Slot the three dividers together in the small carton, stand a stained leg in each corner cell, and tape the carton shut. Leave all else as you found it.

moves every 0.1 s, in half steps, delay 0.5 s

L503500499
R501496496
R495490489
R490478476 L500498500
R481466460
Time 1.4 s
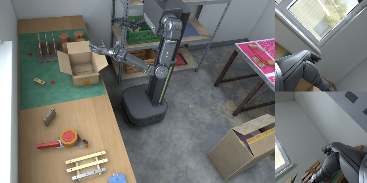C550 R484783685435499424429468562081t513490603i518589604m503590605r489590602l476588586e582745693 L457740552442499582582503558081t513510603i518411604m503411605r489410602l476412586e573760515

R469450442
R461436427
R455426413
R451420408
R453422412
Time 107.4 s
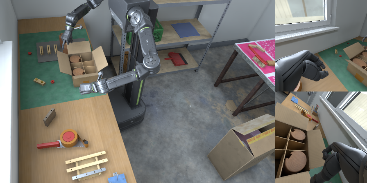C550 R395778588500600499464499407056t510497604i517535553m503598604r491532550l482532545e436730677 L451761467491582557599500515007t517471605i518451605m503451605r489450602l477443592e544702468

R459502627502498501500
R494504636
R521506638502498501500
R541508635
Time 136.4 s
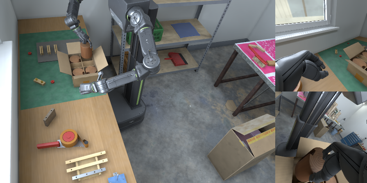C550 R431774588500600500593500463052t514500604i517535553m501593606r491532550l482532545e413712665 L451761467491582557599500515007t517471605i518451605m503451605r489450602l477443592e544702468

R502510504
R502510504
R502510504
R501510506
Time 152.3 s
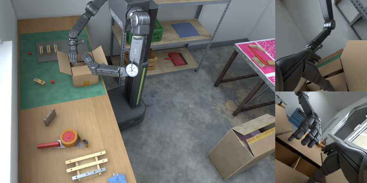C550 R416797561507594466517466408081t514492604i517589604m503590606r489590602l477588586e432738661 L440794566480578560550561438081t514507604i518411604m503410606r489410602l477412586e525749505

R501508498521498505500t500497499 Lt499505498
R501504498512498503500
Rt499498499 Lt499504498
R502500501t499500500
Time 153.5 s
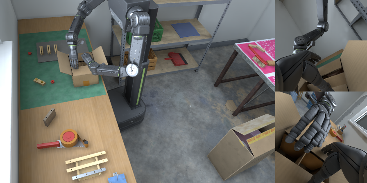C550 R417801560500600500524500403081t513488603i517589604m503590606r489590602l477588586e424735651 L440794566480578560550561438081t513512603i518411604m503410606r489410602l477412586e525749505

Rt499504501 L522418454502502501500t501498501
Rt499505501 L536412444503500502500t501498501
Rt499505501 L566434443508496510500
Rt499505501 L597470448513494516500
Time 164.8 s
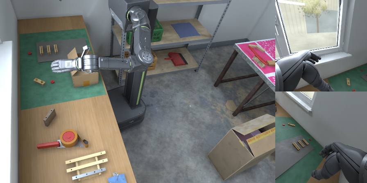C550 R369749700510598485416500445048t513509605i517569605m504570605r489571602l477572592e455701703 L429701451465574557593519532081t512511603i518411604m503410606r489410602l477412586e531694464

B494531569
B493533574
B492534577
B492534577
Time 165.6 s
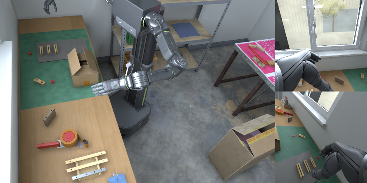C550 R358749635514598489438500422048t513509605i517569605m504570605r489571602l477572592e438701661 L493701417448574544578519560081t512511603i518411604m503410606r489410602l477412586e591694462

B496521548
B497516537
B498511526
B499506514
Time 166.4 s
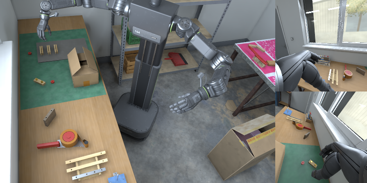C550 R372748561516599495469500405048t513509605i517569605m504570605r489571602l477572592e436701617 L576701404436573522552519583081t512511603i518411604m503410606r489410602l477412586e646694479

B531491560
B531491562
B529492558
B523493547
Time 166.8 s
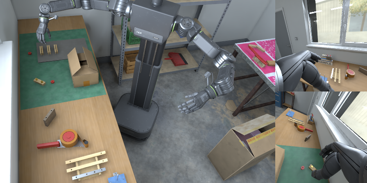C550 R371748548517598495475500403048t513509605i517569605m504570605r489571602l477572592e431701606 L584700405435574518546520586081t512511603i518411604m503410606r489410602l477412586e649694482

B515495530
B506498512
B501500502
B500500501
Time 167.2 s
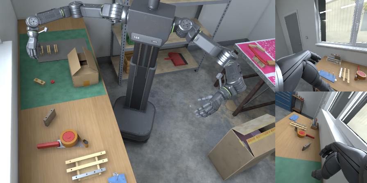C550 R369749507517598499491500400048t513509605i517569605m504570605r489571602l477572592e419701573 L602701400433574508532519593081t512511603i518411604m503410606r489410602l477412586e656694489

B501500504
B502499506
B504499507
B505498508
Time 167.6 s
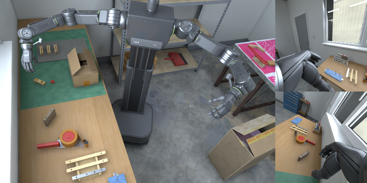C550 R371749490517598500499500400048t513509605i517569605m504570605r489571602l477572592e417701563 L612701400432574503525519595081t512511603i518411604m503410606r489410602l477412586e658694493

B505498509
B505498511
B506498512
B506498513
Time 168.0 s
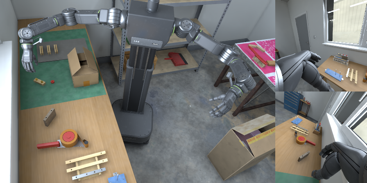C550 R372749487517598500500500400048t513509605i517569605m504570605r489571602l477572592e416701559 L614701401432574502524519595081t512511603i518411604m503410606r489410602l477412586e658694493

B507498514
B508498515
B508497516
B508497517
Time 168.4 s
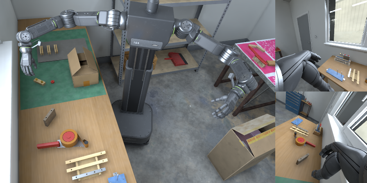C550 R373749480517598501503500400048t513509605i517569605m504570605r489571602l477572592e415701553 L617701401432574500521519596081t512511603i518411604m503410606r489410602l477412586e659694494

B508497517
B509497517
B509497518
B509497518
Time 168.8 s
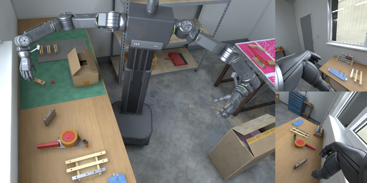C550 R375749470517598501507500400048t513509605i517569605m504570605r489571602l477572592e414701544 L622701401432574497517519597081t512511603i518411604m503410606r489410602l477412586e660694496

B509497518
B509497518
B508497517
B508498517
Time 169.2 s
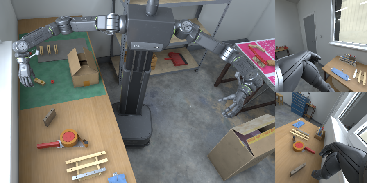C550 R378749456517598502513500401048t513509605i517569605m504570605r489571602l477572592e413701534 L629701402433574493511519597081t512511603i518411604m503410606r489410602l477412586e661694499

B508498516
B508497516
B507497515
B507498514
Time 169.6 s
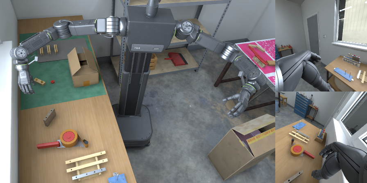C550 R382749445517598503518500402048t513509605i517569605m504570605r489571602l477572592e412701524 L635701403433574490506519598081t512511603i518411604m503410606r489410602l477412586e662694502

B506498512
B506498511
B505498511
B505499510
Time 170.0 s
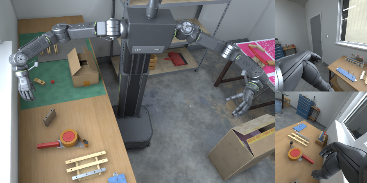C550 R386749433517598504523500403048t513509605i517569605m504570605r489571602l477572592e413701514 L642701405434574486501519598081t512511603i518411604m503410606r489410602l477412586e663694505

B504499508
B503499506
B502499504
B502499503
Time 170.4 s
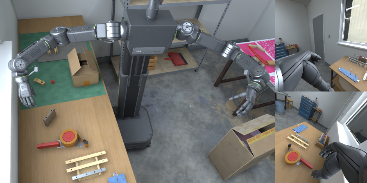C550 R390749425517598505527500404048t513509605i517569605m504570605r489571602l477572592e413701507 L645701406434574484498519598081t512511603i518411604m503410606r489410602l477412586e664694507

hold
hold
hold
hold
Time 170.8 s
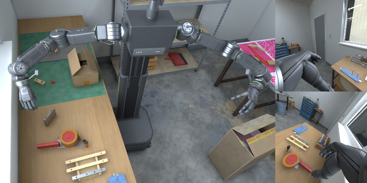C550 R392749421517598505528500404048t513509605i517569605m504570605r489571602l477572592e413701503 L648701407435574483496519598081t512511603i518411604m503410606r489410602l477412586e664694508

hold
hold
hold
hold
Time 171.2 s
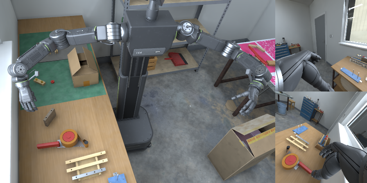C550 R392749420517598505529500404048t513509605i517569605m504570605r489571602l477572592e413701503 L648701407435574482495519598081t512511603i518411604m503410606r489410602l477412586e664694508

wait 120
R505498496
R508498488500498500500
R518498474500496500500
R526498459500492500500
R538498441500490500500
R544496428500488500500
R544494428498490499500
R539494437497490501500
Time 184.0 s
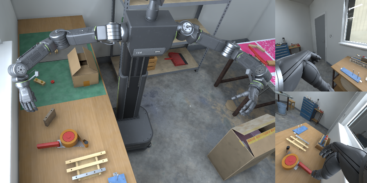C550 R393749419517598505529500404048t513509605i517569605m504570605r489571602l477572592e413701501 L648701407435574482495519598081t512511603i518411604m503410606r489410602l477412586e664694508

R530496453e501462452
R519496469499496502500
R510498485500498500500
hold
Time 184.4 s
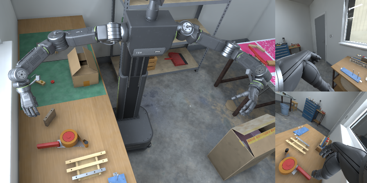C550 R399749408516598507535501406048t513509605i517569605m504570605r489571602l477572592e413697492 L648701407435574482495519598081t512511603i518411604m503410606r489410602l477412586e664694508

hold
R502498501
hold
hold
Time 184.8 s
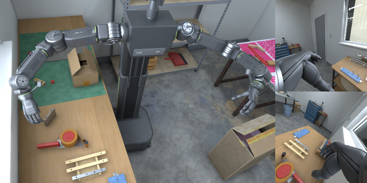C550 R403748402516598507538500407048t513509605i517569605m504570605r489571602l477572592e413692486 L648701407435574482495519598081t512511603i518411604m503410606r489410602l477412586e664694508

hold
hold
hold
hold
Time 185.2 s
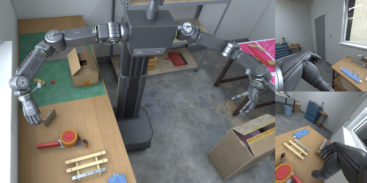C550 R403748401516598507538500408048t513509605i517569605m504570605r489571602l477572592e413691485 L648701407435574482495519598081t512511603i518411604m503410606r489410602l477412586e664694508

R502500504 L501500503
R502506504e500508500 L501506503e499510497
R502514504e500518500 L501516503e499520497
R501526503e500528500 L501528503e499532497
R501536503e501540498 L501540503e499542497
R501550503e499544497 L501550503e498550499
R501560503e501550496 L501562503e500556500
R501568503e501554496 L501568503e500562500
R501566503e501560496 L502568504e500564500
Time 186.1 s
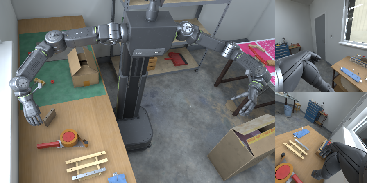C550 R403750401516598507538500408048t513509605i517569605m504570605r489571602l477572592e413693485 L648703407435574482495519598081t512511603i518411604m503410606r489410602l477412586e664696508

R501564503e499562497 L501566503e498564499
R501560503e501560498 L501562503e499562497
R501556503e500558500 L501556503e499560497
R501556503e500558500 L501556503e499560497
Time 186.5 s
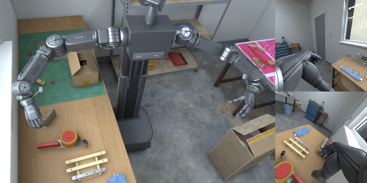C550 R403761401516598507538500408048t513509605i517569605m504570605r489571602l477572592e413701485 L648714407435574482495519598081t512511603i518411604m503410606r489410602l477412586e664704508

R501560503e501560498 L501560503e499562497
R501558503e501558498 L501558503e499562497
R501558503e501558498 L501560503e499560497
R502554504e500556500 L501556503e499558497
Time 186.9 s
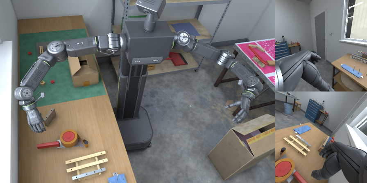C550 R403771401516598507538500408048t513509605i517569605m504570605r489571602l477572592e413711485 L648724407435574482495519598081t512511603i518411604m503410606r489410602l477412586e664714508

R502552504e500556500 L501554503e499556497
R502550504e500554500 L501552503e499556497
R501554503e501552498 L501554503e499556497
R502552501e499552497 L501554503e499556497
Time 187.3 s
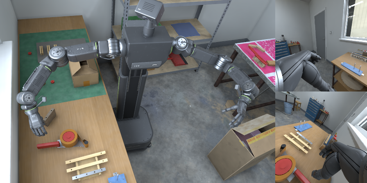C550 R403779401516598507538500408048t513509605i517569605m504570605r489571602l477572592e413720485 L648732407435574482495519598081t512511603i518411604m503410606r489410602l477412586e664724508

R502556501e499556497 L501558503e499558497
R501556503e500558500 L501556503e499560497
R501558503e500560500 L502558504e499560497
R501558503e500560500 L501558503e499560497
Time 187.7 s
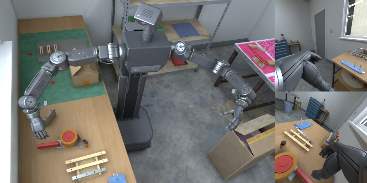C550 R403788401516598507538500408048t513509605i517569605m504570605r489571602l477572592e413729485 L648741407435574482495519598081t512511603i518411604m503410606r489410602l477412586e664732508

R501558503e500560500 L501560503e499560497
R501556503e500560500 L501558503e499560497
R501556503e500558500 L501558503e499560497
R501554503e500560500 L501554503e499560497
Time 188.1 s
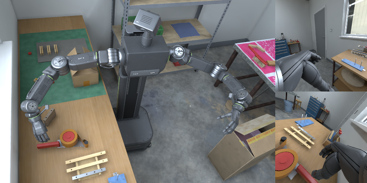C550 R403798401516598507538500408048t513509605i517569605m504570605r489571602l477572592e413738485 L648751407435574482495519598081t512511603i518411604m503410606r489410602l477412586e664742508

R501548503e499560502 L501548503e501558496
R502538501e499552502 L501538503e499548494
R503524502 L501526503e499534497
hold
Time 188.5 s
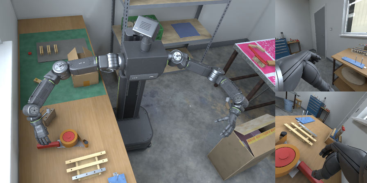C550 R403806401516598507538500408048t513509605i517569605m504570605r489571602l477572592e413748485 L648759407435574482495519598081t512511603i518411604m503410606r489410602l477412586e664751508

R501504503
hold
hold
R501500503
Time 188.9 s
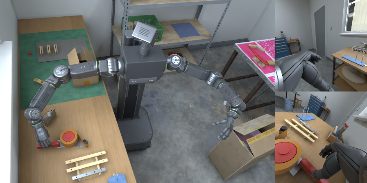C550 R403813401516598507538500408048t513509605i517569605m504570605r489571602l477572592e413756485 L648766407435574482495519598081t512511603i518411604m503410606r489410602l477412586e664759508

hold
hold
hold
hold
